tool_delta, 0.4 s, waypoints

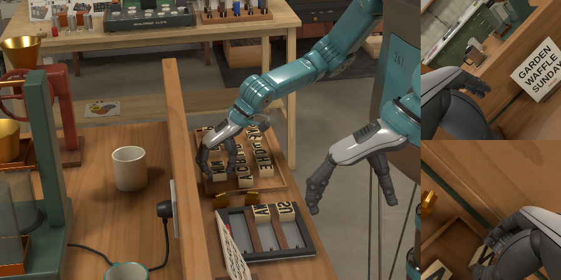R -20 820 1484, 0 100 0, -99 1 -12, 31, tips 15 24 124, 21 70 125, 4 71 125. L 186 541 867, 0 100 0, 100 0 2, 96, tips 15 12 123, 21 -106 124, 4 -106 125. Base. Camera 853, -2 44 90, 100 5 0

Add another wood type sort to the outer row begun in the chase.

R502499472500500497485t501515496i499489497m500494498 L500500500 B500500500
